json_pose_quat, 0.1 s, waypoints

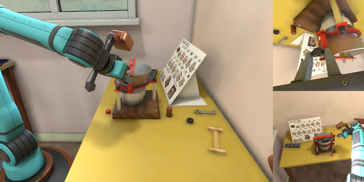R 307 -512 203, 76 0 -65, 0 100 0, 26. Base. Camera -187 -900 455, 74 51 -43, 56 -83 -2
{"arm": {"position": [0.307, -0.512, 0.203], "rotation": [0.417, 0.002, 0.909, -0.001], "gripper": 0.026}, "base": [0.000, 0.000, 0.000]}

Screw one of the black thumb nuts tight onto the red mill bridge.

{"arm": {"position": [0.340, -0.498, 0.277], "rotation": [0.417, 0.092, 0.903, -0.045], "gripper": 0.023}}
